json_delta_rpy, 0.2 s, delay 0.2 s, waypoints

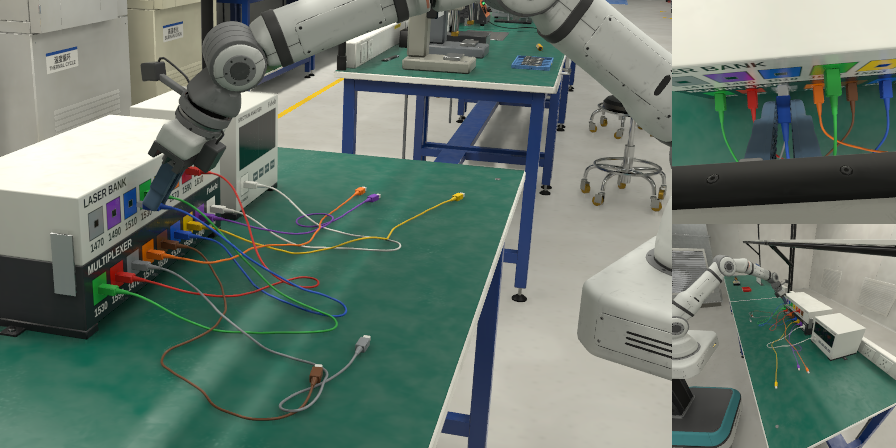R 614 549 156, 46 20 -86, 40 -92 0, 11. Base. Camera -304 1319 521, 59 -74 -32, -78 -63 3

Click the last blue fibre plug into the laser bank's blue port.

{"arm": {"position": {"x": 10.0, "y": 3.6, "z": 0.1}, "rotation": {"roll": 0.1, "pitch": 0.0, "yaw": -0.1}, "grip": 0.00}}
